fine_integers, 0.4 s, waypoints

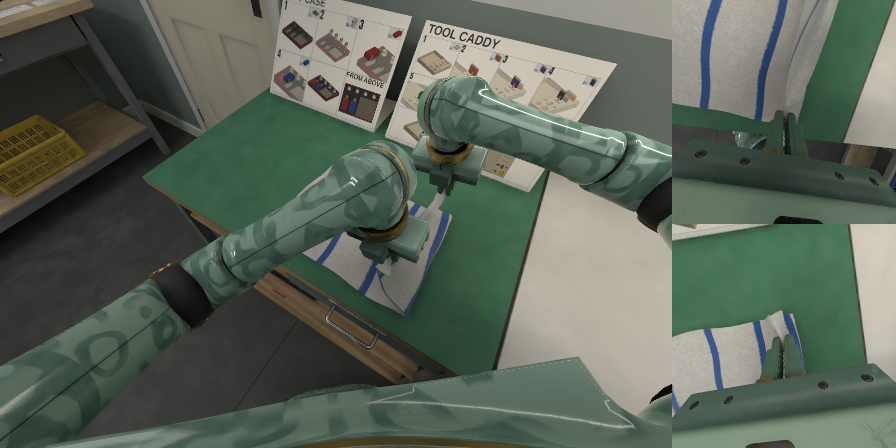R 474 -279 934, 12 -32 -94, -64 -74 18, 4. L 346 -135 933, 7 -29 -95, -64 -75 18, 4. Base. Head -8 56. Camera 144 -10 1344, 55 -8 -83, -14 -99 0
47363,-27925,93438,26865,-9606,3250,438,34597,-13518,93285,27119,-9589,2413,439,0,0,0,-1397,9763

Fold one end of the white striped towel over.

48917,-26156,91690,26206,-9172,2678,136,35596,-12203,91586,26443,-9176,1755,0,2,3,0,-1378,9760
